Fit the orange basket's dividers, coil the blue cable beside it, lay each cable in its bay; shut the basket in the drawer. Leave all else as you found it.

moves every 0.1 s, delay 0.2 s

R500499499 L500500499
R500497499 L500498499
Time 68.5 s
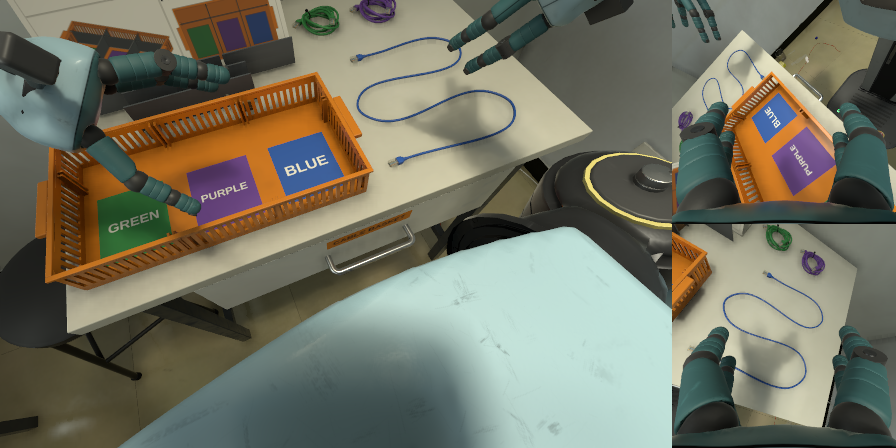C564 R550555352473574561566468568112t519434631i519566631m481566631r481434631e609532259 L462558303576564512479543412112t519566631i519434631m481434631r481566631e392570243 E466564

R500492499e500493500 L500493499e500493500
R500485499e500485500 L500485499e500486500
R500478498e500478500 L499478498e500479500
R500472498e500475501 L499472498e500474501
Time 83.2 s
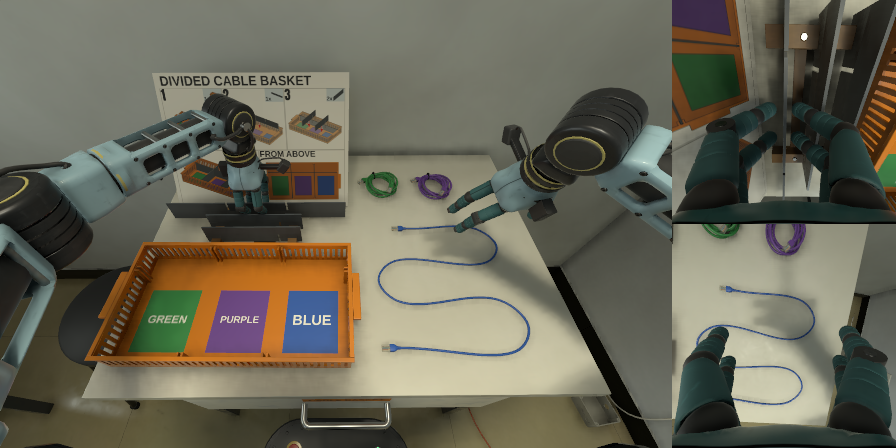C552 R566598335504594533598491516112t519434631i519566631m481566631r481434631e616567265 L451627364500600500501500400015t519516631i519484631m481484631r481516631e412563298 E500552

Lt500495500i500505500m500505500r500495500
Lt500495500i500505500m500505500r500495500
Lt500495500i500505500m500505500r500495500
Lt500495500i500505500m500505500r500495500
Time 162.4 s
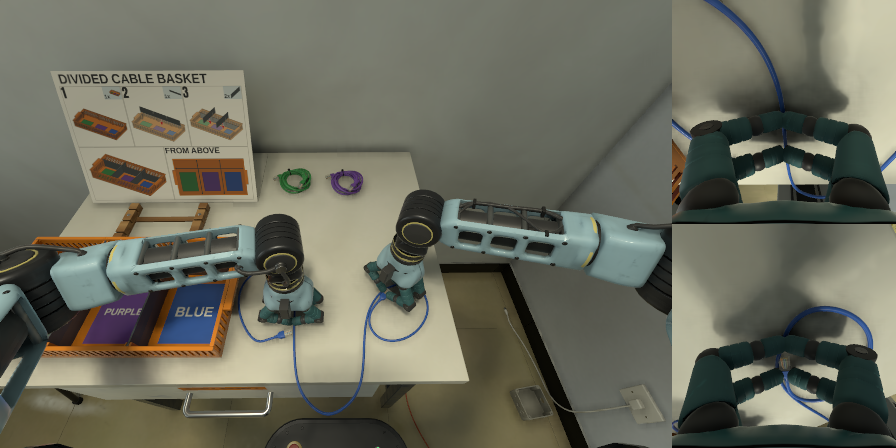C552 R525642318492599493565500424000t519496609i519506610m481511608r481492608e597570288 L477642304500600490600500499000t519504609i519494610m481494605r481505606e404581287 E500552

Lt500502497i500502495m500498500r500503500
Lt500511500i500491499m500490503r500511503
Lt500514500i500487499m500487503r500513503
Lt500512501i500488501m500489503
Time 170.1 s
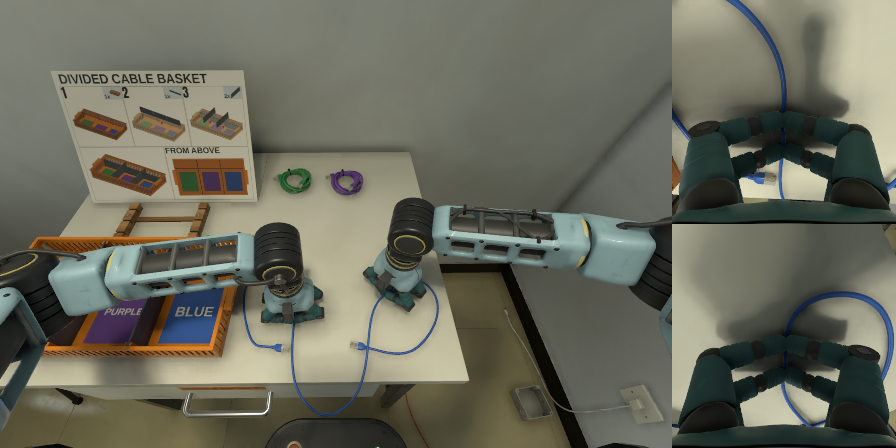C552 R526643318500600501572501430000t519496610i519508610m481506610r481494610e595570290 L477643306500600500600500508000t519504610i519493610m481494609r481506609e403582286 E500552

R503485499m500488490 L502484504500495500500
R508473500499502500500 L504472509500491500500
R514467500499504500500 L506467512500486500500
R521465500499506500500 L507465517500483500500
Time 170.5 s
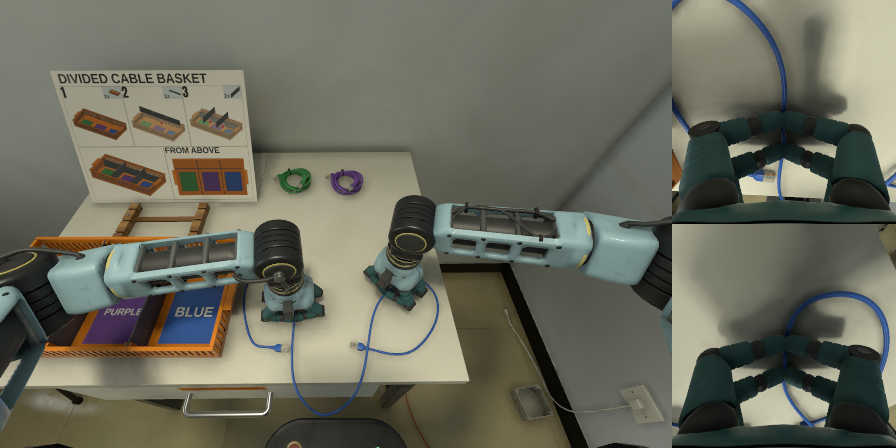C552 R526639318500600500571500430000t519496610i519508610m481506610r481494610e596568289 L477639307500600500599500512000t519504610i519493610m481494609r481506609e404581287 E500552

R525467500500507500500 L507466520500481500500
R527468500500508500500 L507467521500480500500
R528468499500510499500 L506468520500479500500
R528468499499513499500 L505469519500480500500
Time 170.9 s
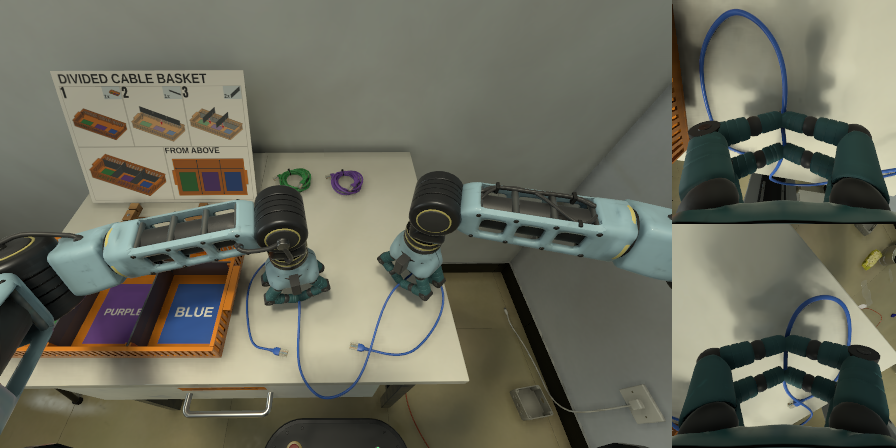C552 R534627318499600500566500425000t519496610i519508610m481506610r481494610e603563284 L480627313500600500595500532000t519504610i519493610m481494609r481505609e407577291 E500552

R529469498499516500500 L503469519500480500500e510485511
R529470497499519500500e518484480 L503470519500480500500e508477512
R529471496500520500500 L502471518500481500500e507476511
R525475497500518499500 L501475515500484500500e504479508
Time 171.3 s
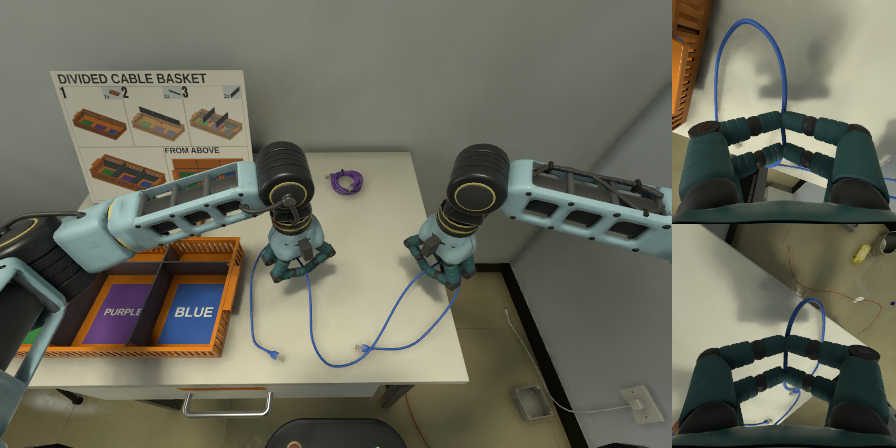C552 R544616318499600500552500415000t519496610i519508610m481506610r481494610e611557277 L481616320500600500584500555000t519504610i519493610m481494609r481505609e411572295 E500552

R520481497499515499500 L500481511501487500500e504484506
R511489498499509499500 L499489507e502491503
Le500496501
hold
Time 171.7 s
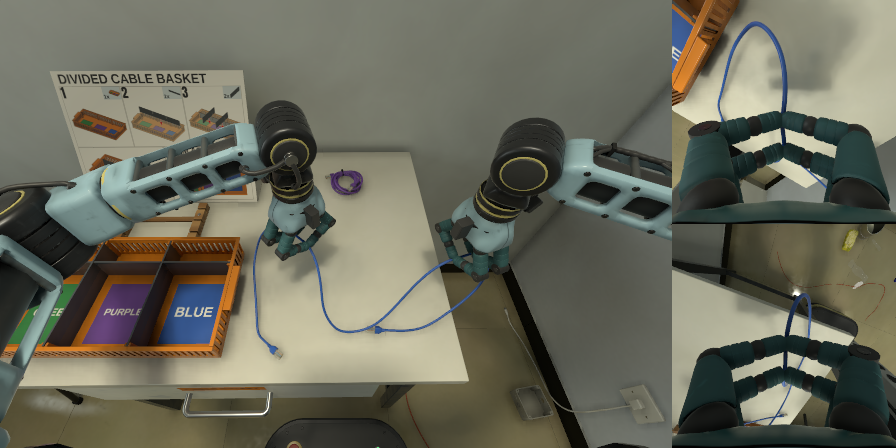C552 R552608317500600500533500406000t519496610i519508610m481506610r481494610e614554272 L482608326500600500571500570000t519504610i519493610m481494609r481505609e412566298 E500552

hold
hold
R500499499
hold
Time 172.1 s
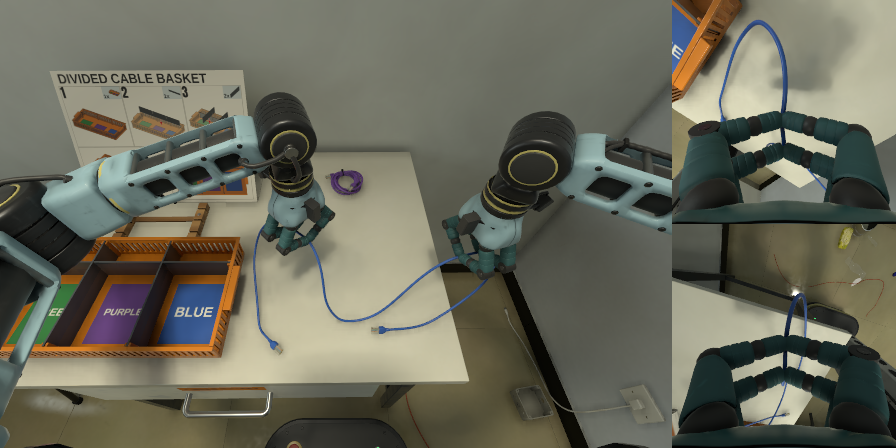C552 R553607317500600499532499405000t519496610i519508610m481506610r481494610e615554272 L482607326500600500571500571000t519504610i519493610m481494609r481505609e412565298 E500552

hold
hold
hold
hold
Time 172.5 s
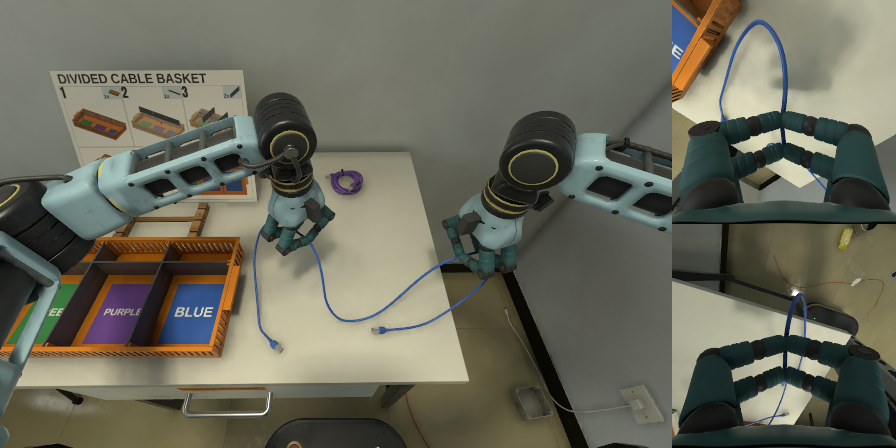C552 R553607317500600499532499405000t519496610i519508610m481506610r481494610e615554272 L482607326500600500571500571000t519504610i519493610m481494609r481505609e412565298 E500552

R499497499 L500497499
R499493499e500493501 L500492499e501493500
R499486499e500486501 L499486499e500486500
R499480499e500480500 L499480499e500480500
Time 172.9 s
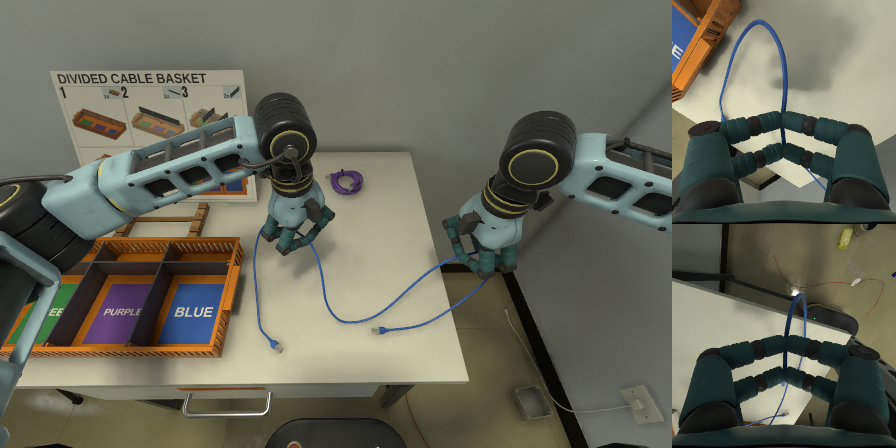C552 R553607317500600499532499405000t519496610i519508610m481506610r481494610e615554272 L482607326500600500571500571000t519504610i519493610m481494609r481505609e412565298 E500552

R499474499e500477501 L499474498e500476500
R499468499e500473501 L500468499e501472501
R499470499e500474501 L500470499e501473501
R500474499e500476500 L499475499e501476500
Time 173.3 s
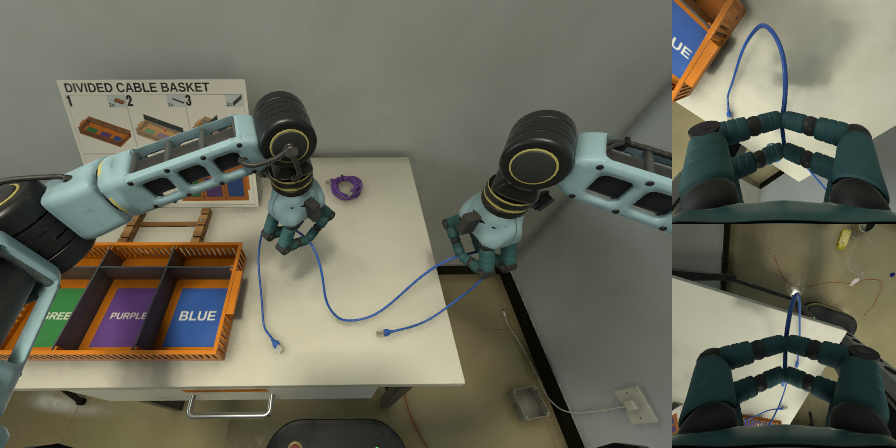C552 R553606317500600499532499405000t519496610i519508610m481506610r481494610e615554272 L482606326500600500571500571000t519504610i519493610m481494609r481505609e412565298 E500552

R500474499e500476500 L499475499e500475500
R500473499e500475500 L499474499e500474500
R499473499e500474501 L499473499e501474500
R499473499e499474501 L499473499e501474500
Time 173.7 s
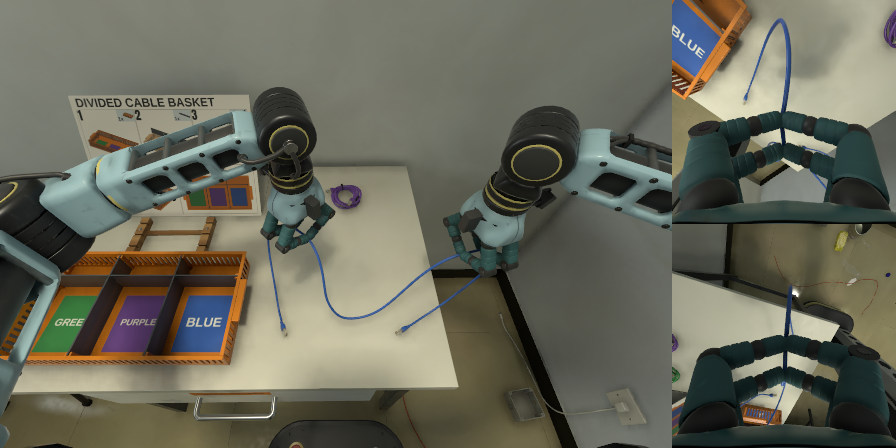C552 R553606317500600499532499405000t519496610i519508610m481506610r481494610e615554272 L482606326500600500571500571000t519504610i519493610m481494609r481505609e412564298 E500552

R499474499e499473501 L500473499e501473500
R499472499e500473501 L500472499e501472500
R499473499e500473501 L499473499e500473500
R499472499e500473501 L499473499e500474500
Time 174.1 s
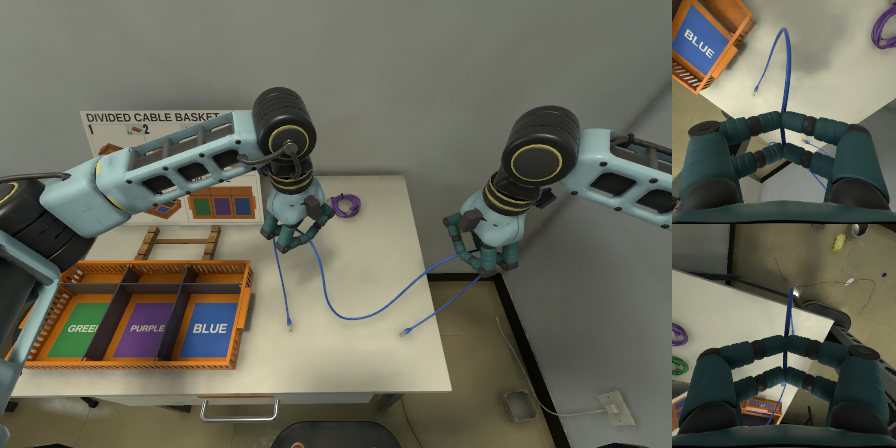C552 R553606317500600499532499405000t519496610i519508610m481506610r481494610e615554272 L482606326500600500571500571000t519504610i519493610m481494609r481505609e412565298 E500552

R499474499e500474500 L499475499e500475500
R499474499e500475500 L499474499e501474500
R500474499e500474500 L499474498e501474500
R500474499e500473500 L499474498e501473500
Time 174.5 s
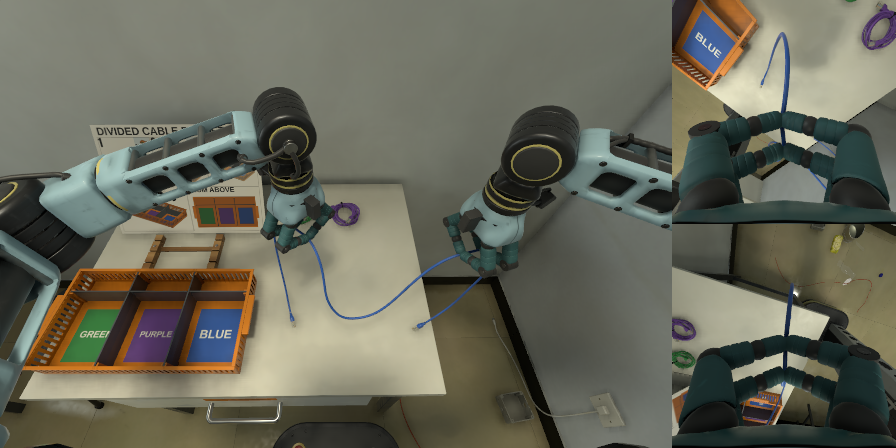C552 R553606317500600499532499405000t519496610i519508610m481506610r481494610e615554272 L482606326500600500571500571000t519504610i519493610m481494609r481505609e412565298 E500552

R499477499e500474500 L500477499e500475500
R499482499e500479501 L500482499e500479500
R499489499e500486501 L499489499
Re500495500 Le500495500
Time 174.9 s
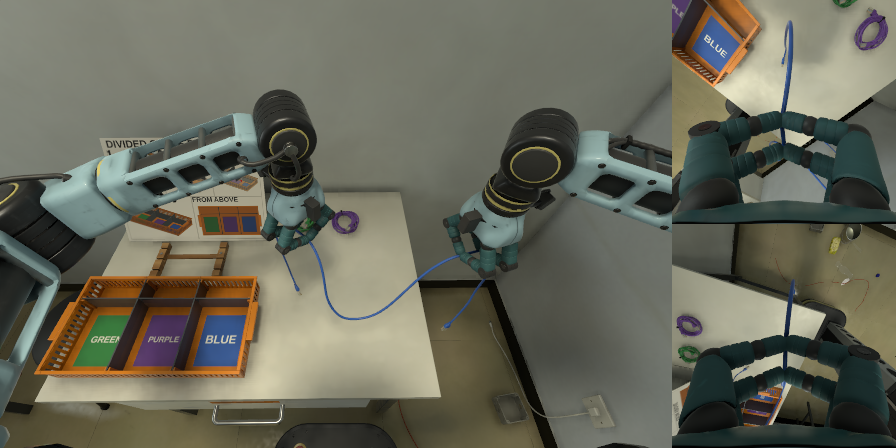C552 R553607317500600499532499405000t519496610i519508610m481506610r481494610e615553272 L482607326500600500571500571000t519504610i519493610m481494609r481505609e412564298 E500552

hold
hold
hold
hold
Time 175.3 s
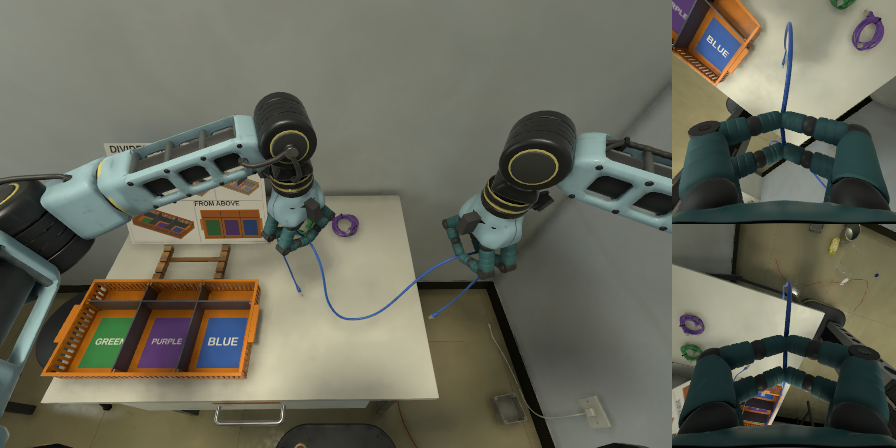C552 R553607317500600499532499405000t519496610i519508610m481506610r481494610e615554271 L482607326500600500571500571000t519504610i519493610m481494609r481505609e412565297 E500552

hold
hold
hold
hold
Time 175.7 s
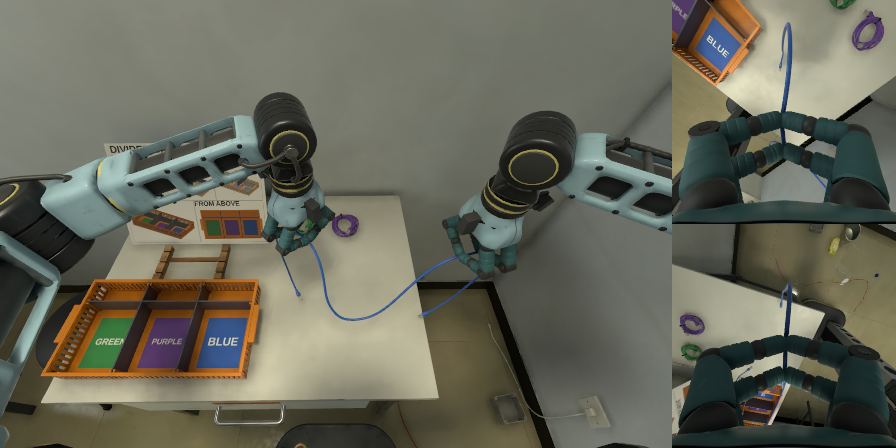C552 R553607317500600499532499405000t519496610i519508610m481506610r481494610e615554271 L482607326500600500571500571000t519504610i519493610m481494609r481505609e412565297 E500552

hold
hold
hold
hold
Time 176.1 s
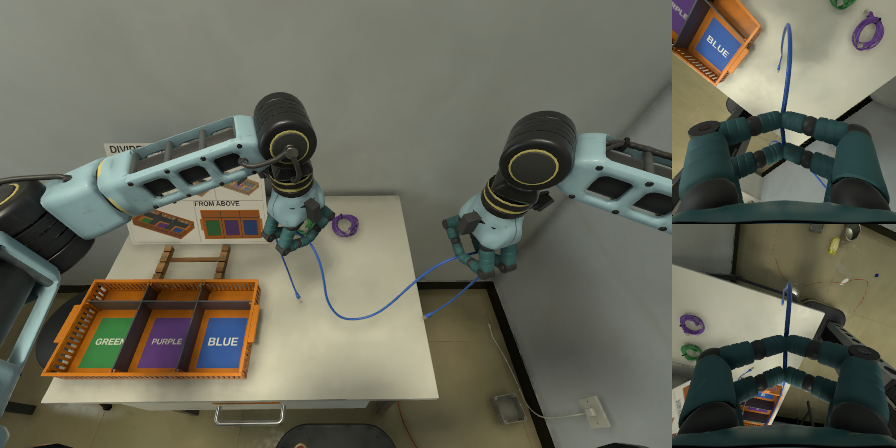C552 R553607317500600499532499405000t519496610i519508610m481506610r481494610e615554271 L482607326500600500571500571000t519504610i519493610m481494609r481505609e412565297 E500552

hold
hold
hold
hold
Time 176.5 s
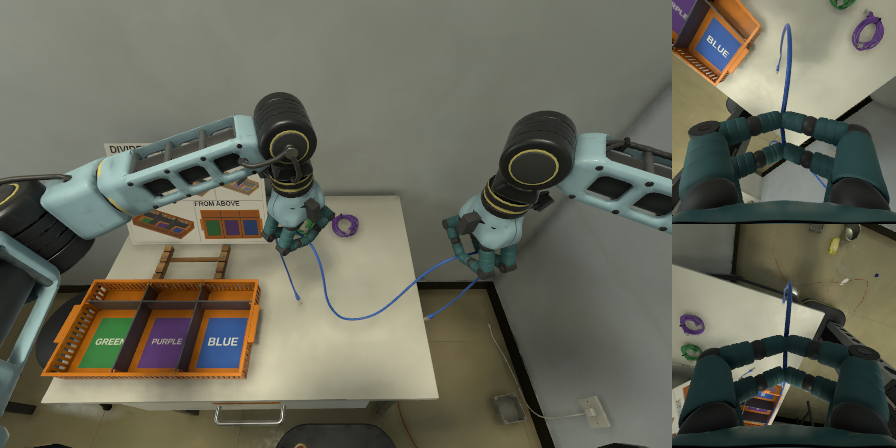C552 R553607317500600499532499405000t519496610i519508610m481506610r481494610e615554271 L482607326500600500571500571000t519504610i519493610m481494609r481505609e412565297 E500552

hold
hold
hold
hold
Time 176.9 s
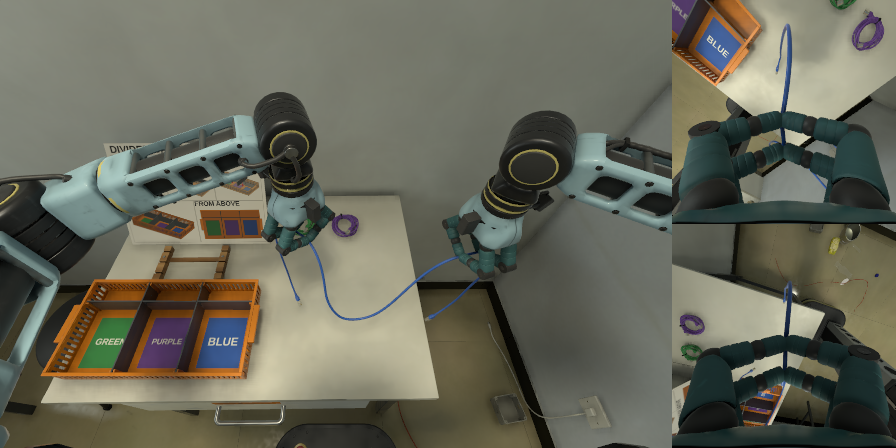C552 R553607317500600499532499405000t519496610i519508610m481506610r481494610e615554271 L482607326500600500571500571000t519504610i519493610m481494609r481505609e412565297 E500552

R505496499500503500500 L496496500500495500500
R511492499500506500500 L491493501500490500500
R519489499500510500500 L486489503500484500500e492491498
R523486499501512500500 L483486504500481500500e488485497
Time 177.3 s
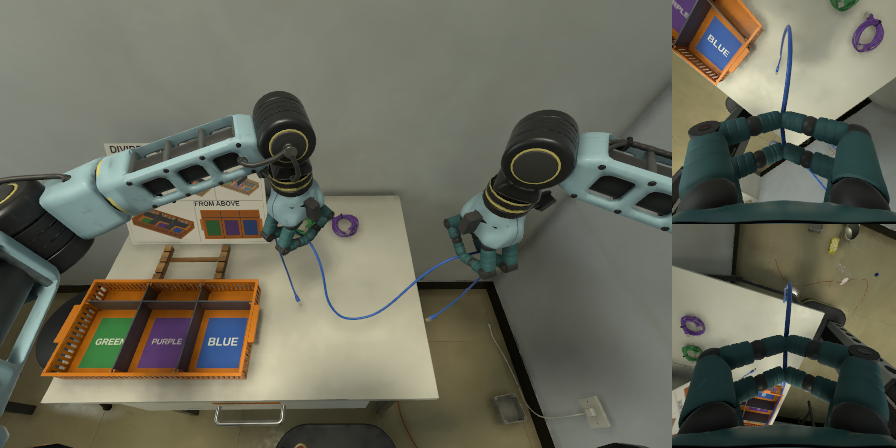C552 R556606317500600499527499404000t519496610i519508610m481506610r481494610e615553270 L480606327500600500565500576000t519504610i519493610m481494609r481505609e411565297 E500552

R526485499501513500500 L482485504500479500500e486484496
R527485499500513500500 L481484504499478500500
R527485499500513500500 L481484504499478500500
R526485499500513499500 L481485505500478500500
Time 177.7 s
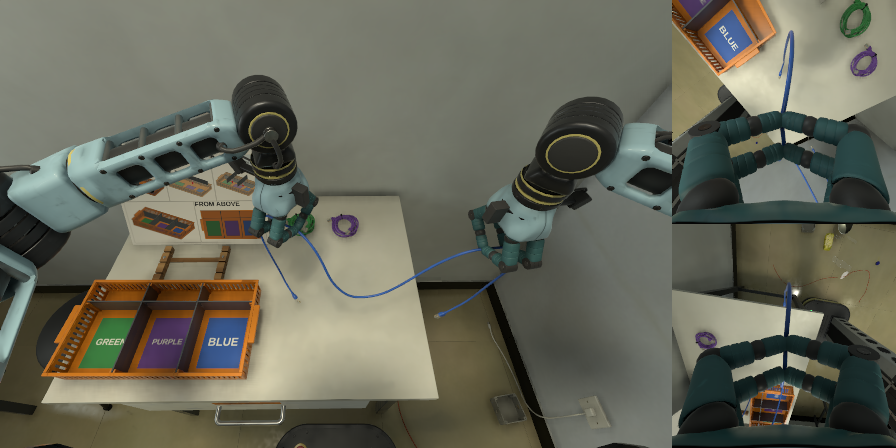C552 R564602317499600500514500401000t519496610i519508610m481506610r481494610e619552263 L475601329500600500546500589000t519504610i519493610m481494609r481505609e406560296 E500552

R526484499500513499500 L481485505500478500500e489489495
R526485499500513499500 L481485505500479500500e489485495
R522487499500511500500 L484487504500482500500e490486495
R517490499500508500500 L487490502500486500500
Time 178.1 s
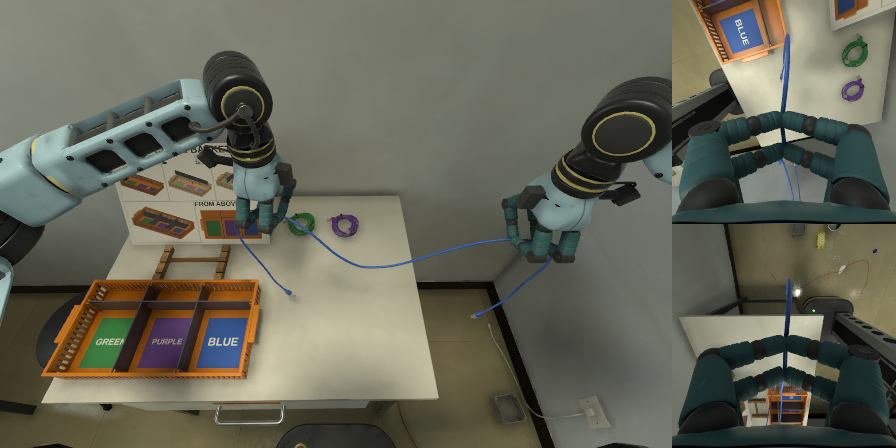C552 R575596317499600500495500400000t519496610i519508610m481506610r481494610e621551257 L467595331501600500518500598000t519504610i519493610m481494609r481505609e402556294 E500552

R509494499 L492494501
R504497499500502499500
hold
hold
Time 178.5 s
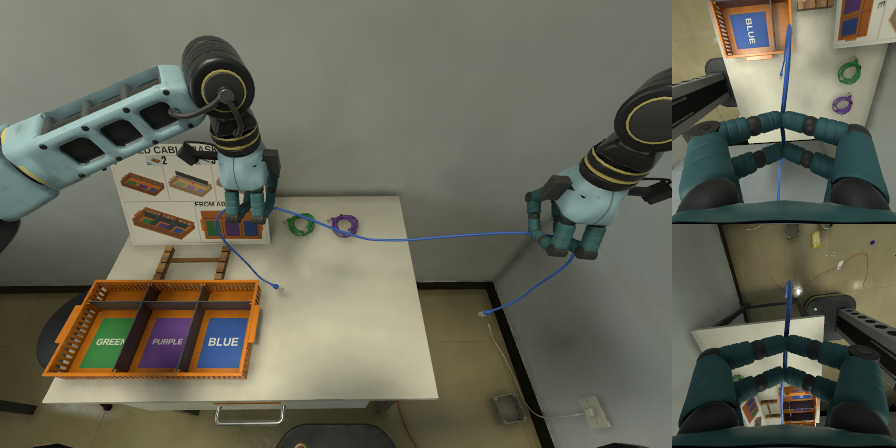C552 R578594317500600500490500401000t519496610i519508610m481506610r481494610e622550255 L465594332501600500508500600000t519504610i519493610m481494609r481506610e400555293 E500552

hold
hold
hold
R498499499 L499499498
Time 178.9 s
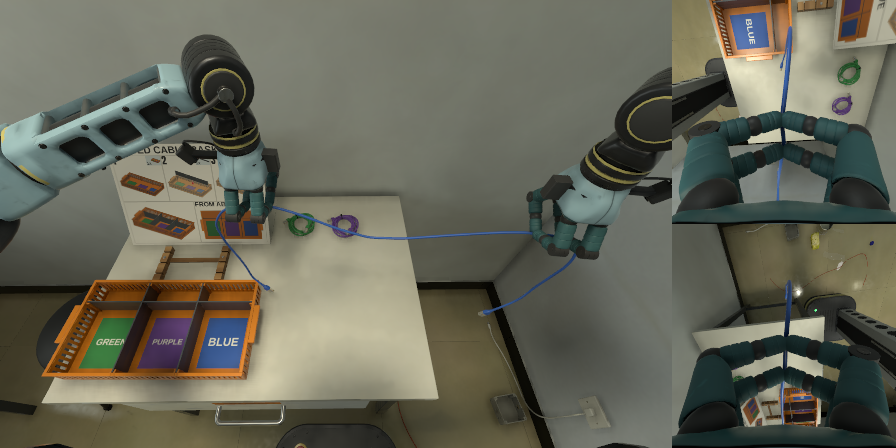C552 R578594317500600500490500401000t519496610i519508610m481506610r481494610e622550255 L465594332500600500508500600000t519504610i519493610m481494610r481506610e400554293 E500552

hold
R498499498
hold
hold
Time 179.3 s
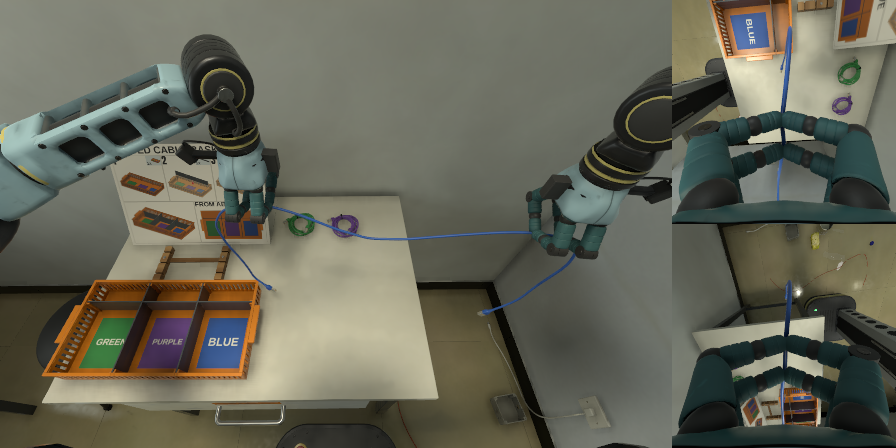C552 R578594317500600500490500401000t519496610i519508610m481506610r481494610e622550255 L465594332500600500508500600000t519504610i519493610m481494609r481506610e400554293 E500552

hold
R499500499
hold
hold
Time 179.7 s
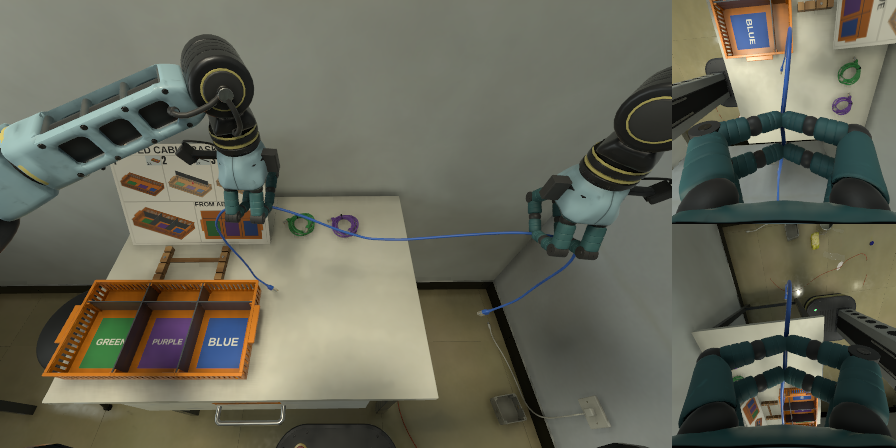C552 R578594317500600500490500401000t519496610i519508610m481506610r481494610e622550255 L465594332500600500508500600000t519504610i519493610m481494609r481506610e400554293 E500552

hold
hold
B499502500
B494510500
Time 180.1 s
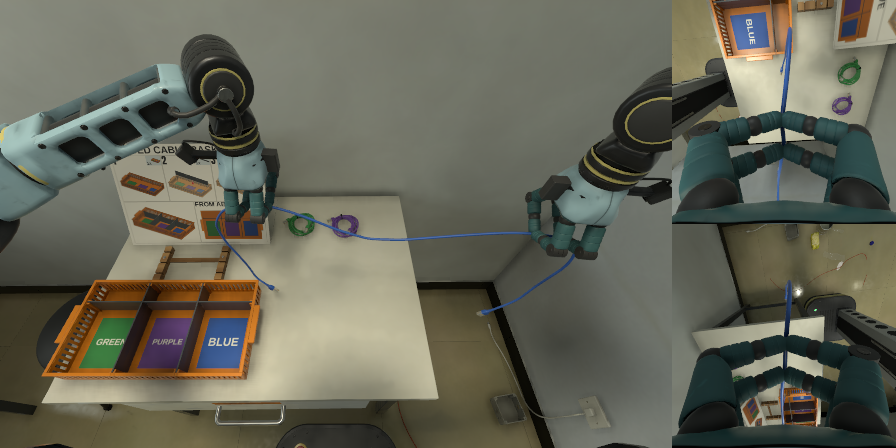C552 R578594317500600500490500401000t519496610i519508610m481506610r481494610e622550255 L465594332500600500508500600000t519504610i519493610m481494609r481506610e400554293 E500552

B486522501
B478533501
B473542501
B470547502
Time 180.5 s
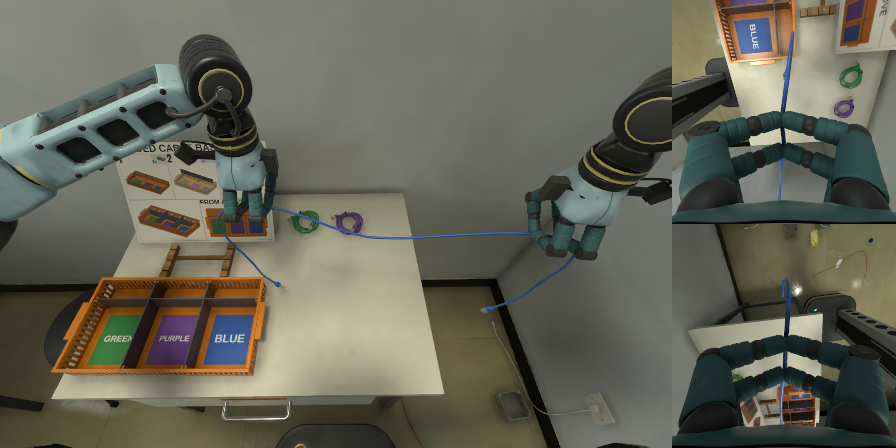C552 R577595316500600500490500401000t519496610i519508610m481506610r481494610e622550255 L463594331500600500508500600000t519504610i519493610m481494610r481506610e400554292 E500552

B469547502
B472543501
L504500501 B477536501
B483526501
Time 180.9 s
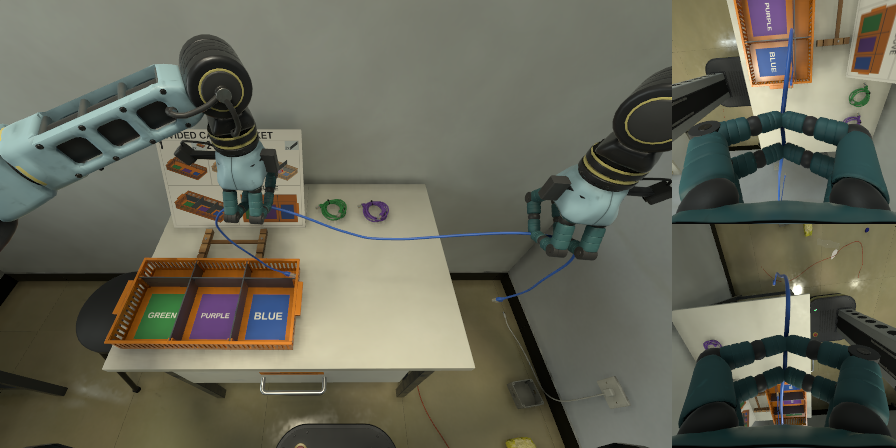C552 R578594317500600500490500401000t519496610i519508610m481506610r481494610e625551257 L465594332501600500508500600000t519504610i519493610m481494610r481506610e404555295 E500552

B491514500
hold
hold
hold
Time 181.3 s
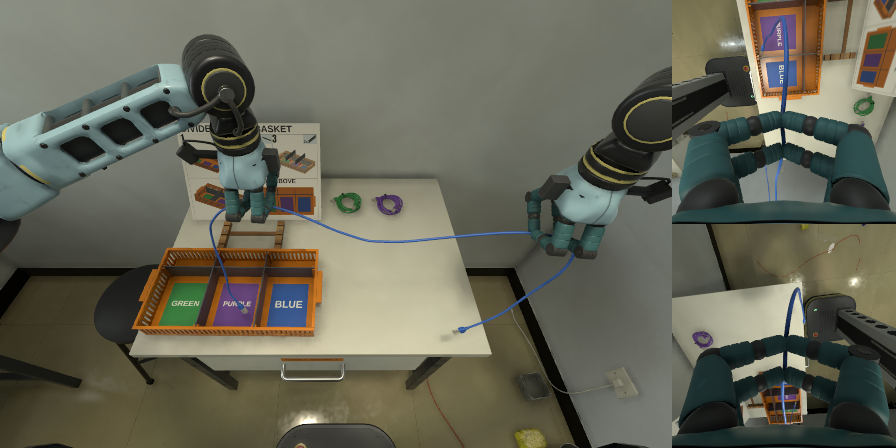C552 R579594318500600500490500401000t519496610i519508610m481506610r481494610e623551256 L465594332501600500508500600000t519504610i519493610m481494609r481506610e402555294 E500552

hold
hold
hold
hold
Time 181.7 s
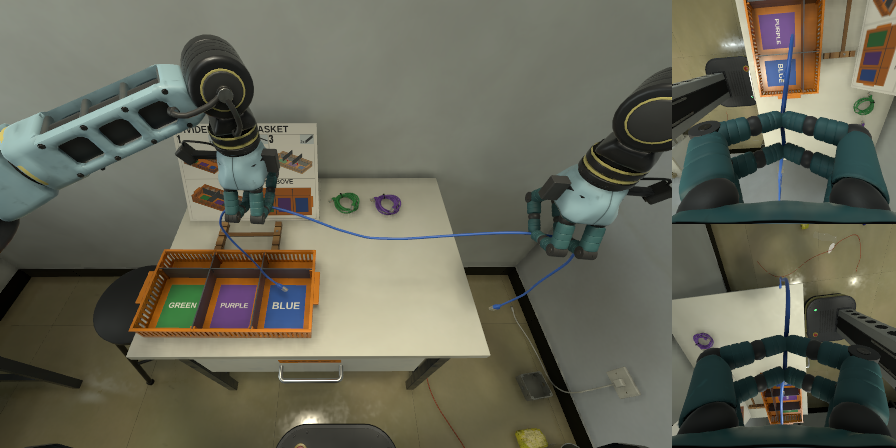C552 R578594317500600500490500401000t519496610i519508610m481506610r481494610e622550255 L465594331500600500508500600000t519504610i519493610m481494609r481506610e400554293 E500552

hold
hold
hold
hold
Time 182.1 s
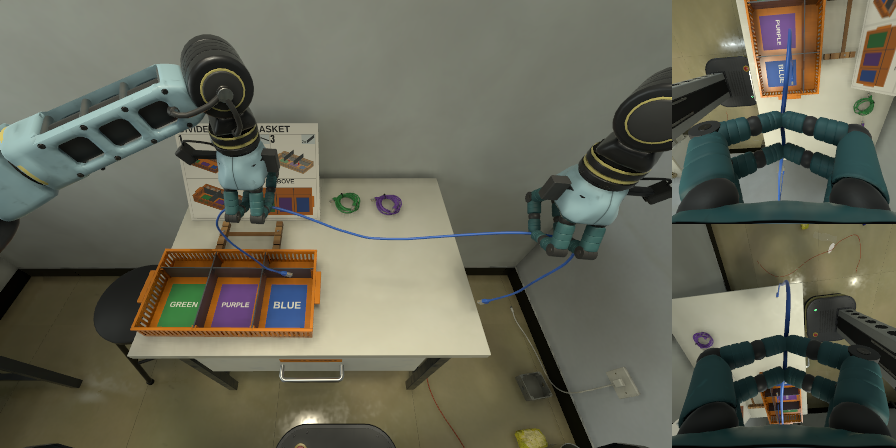C552 R578595317500600500490500401000t519496610i519508610m481506610r481494610e622550255 L465594331500600500508500600000t519504610i519493610m481494609r481506610e400554293 E500552

hold
hold
hold
hold
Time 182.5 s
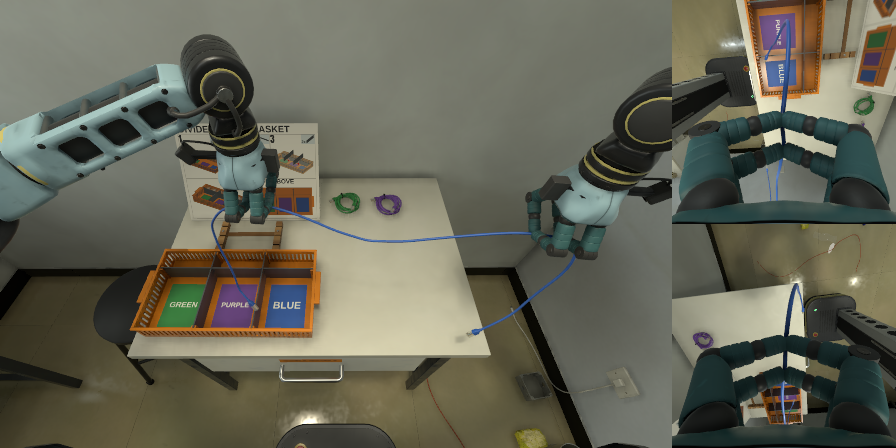C552 R578594317500600500490500401000t519496610i519508610m481506610r481494610e622550255 L465594331500600500508500600000t519504610i519493610m481494609r481506610e400554293 E500552

hold
hold
hold
hold
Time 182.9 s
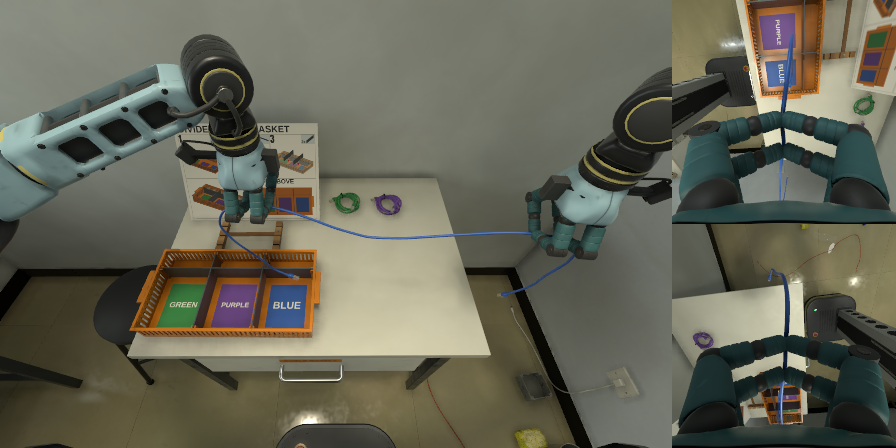C552 R578594317500600500490500401000t519496610i519508610m481506610r481494610e622550255 L465594331500600500508500600000t519504610i519493610m481494609r481506610e400554293 E500552

hold
hold
hold
hold
